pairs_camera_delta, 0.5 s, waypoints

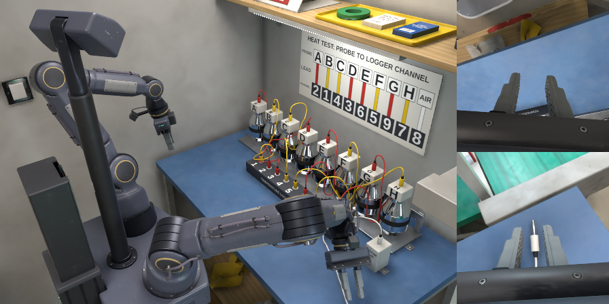R 339 384 1135, 15 98 -16, -98 13 -12, 25. L -205 -30 1498, 22 81 54, -13 -53 84, 32. Base. Camera 1030, -5 -84 -54

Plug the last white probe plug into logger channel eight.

R: position x=+3 y=+40 z=+28 rotation rx=+0.0 ry=+0.3 rz=-0.4 | L: position x=+0 y=+0 z=+0 | base forward=+0 left=+0 turn_left=+0.0
